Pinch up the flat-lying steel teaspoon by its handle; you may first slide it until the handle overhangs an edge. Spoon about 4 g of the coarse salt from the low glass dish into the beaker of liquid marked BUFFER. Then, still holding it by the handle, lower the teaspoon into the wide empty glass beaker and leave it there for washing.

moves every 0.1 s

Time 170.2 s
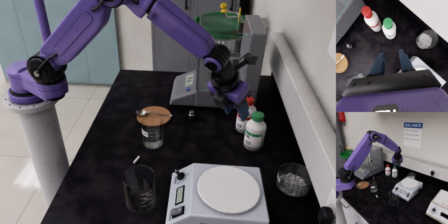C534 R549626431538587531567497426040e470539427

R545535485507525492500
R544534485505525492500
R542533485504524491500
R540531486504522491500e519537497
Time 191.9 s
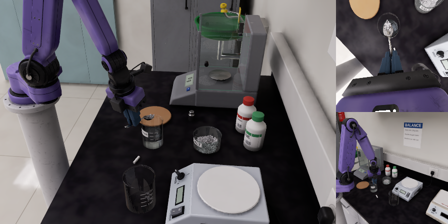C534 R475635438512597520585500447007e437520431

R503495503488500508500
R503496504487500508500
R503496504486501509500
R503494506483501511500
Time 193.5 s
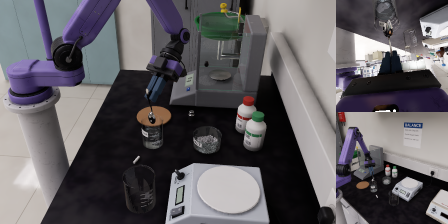C534 R485626453459563434585500447007e471535476

R497494495506500496500
R497490491510500494500
R498488489514500491500
R505490487517501489500
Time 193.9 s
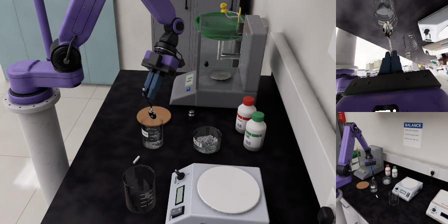C534 R484622449467579448585500447007e462527468

R514496487518501489500
R525505487518500489500
R534513487518500488500
R537519487518501488500
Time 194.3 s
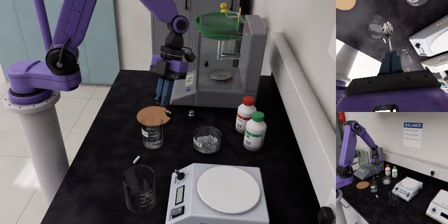C534 R496625443482594473584501446007e457524456

R538523488517501488500
R538526489516500488500
R537527490516500489500
R532525492514500490500
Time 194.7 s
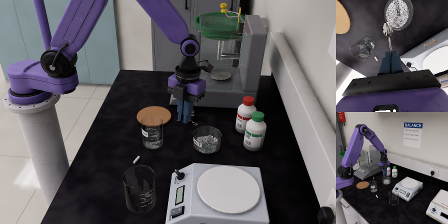C534 R512636439498600497584500445007e466530445

R525522494511500492500
R516515497507500495500
R510509499504500497500
R504504500
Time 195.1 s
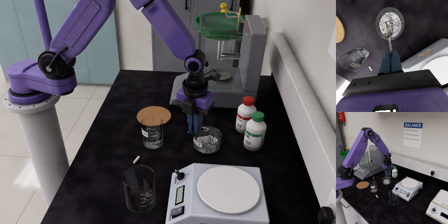C534 R519642437505600507584500445007e471535440

hold
hold
hold
hold
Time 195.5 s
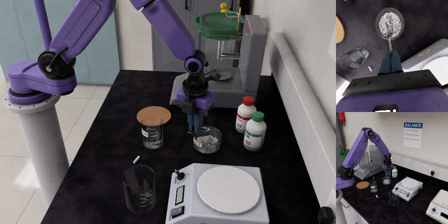C534 R519642437505600507584500445007e471535440

R501502501497500502500
R501505502494500505500
R501509503490500507500
R502511503487500508500
